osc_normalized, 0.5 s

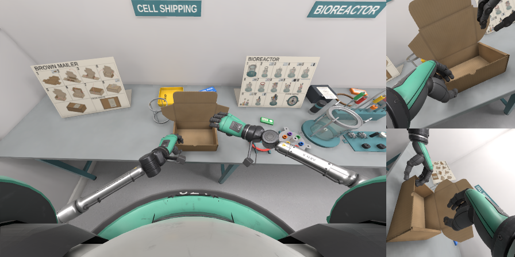R 418 -104 160, 57 32 -76, 23 82 52, 27, tips 15 26 124, 21 68 125, 4 69 125, -12 69 122, -27 71 109. L 366 62 71, 22 -33 -92, -97 2 -24, 28, tips 15 -25 124, 21 -68 126, 4 -68 125, -14 -67 121, -34 -73 110. Base. Head 0 54. Camera 80 -1 640, 57 0 -82, 0 -100 0

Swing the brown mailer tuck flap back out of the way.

[-0.014, 0.124, 0.187, 0.296, 0.084, -0.457, 0.42, 0.000, 0.000, 0.000, 0.000, 0.000, 0.000, 0.000, 0.000, 0.000, 0.000, 0.000, 0.000, 0.000, 0.000, 0.000, 0.000, 0.000, 0.000, 0.000, 0.000, 0.000, 0.42, 0.000, 0.000, 0.000, 0.000, 0.000, 0.000, 0.000, 0.000, 0.000, 0.006, -0.004, 0.000, 0.009, 0.019, -0.007, 0.000, 0.000, 0.000, 0.000, 0.000]
